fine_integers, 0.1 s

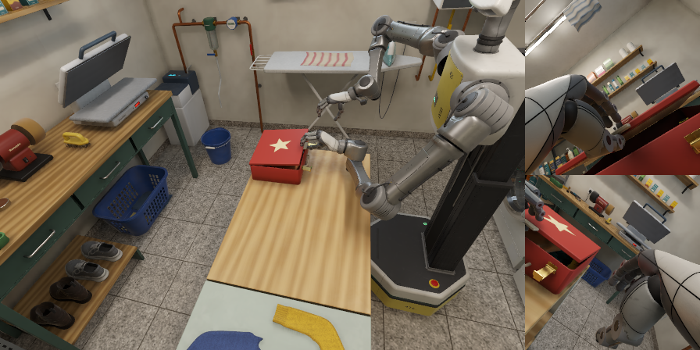R 542 -216 152, 34 4 -94, 93 10 34, 69, tips 12 8 134, 25 94 135, 7 93 135, -11 94 131. L 618 11 137, 88 2 -47, -47 -1 -88, 19, tips 16 -33 134, 25 -68 135, 7 -69 135, -12 -69 132. Base. Camera 438 1062 934, 27 -69 -67, -96 -28 -10
54192,-21593,15198,19265,21517,3782,6899,1169,837,13368,2486,9366,13507,679,9346,13543,-1147,9436,13115,61768,1097,13713,-15742,15442,-9179,1936,1559,-3272,13444,2482,-6788,13514,654,-6869,13515,-1155,-6879,13154,0,0,0

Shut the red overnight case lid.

54204,-21589,15195,19263,21516,3780,6899,1111,764,13367,2520,9342,13561,680,9362,13545,-1143,9491,13182,61611,1021,12204,-15514,15223,-9386,1917,1576,-3266,13426,2480,-6695,13519,656,-6865,13517,-1159,-6918,13151,-10,3,0
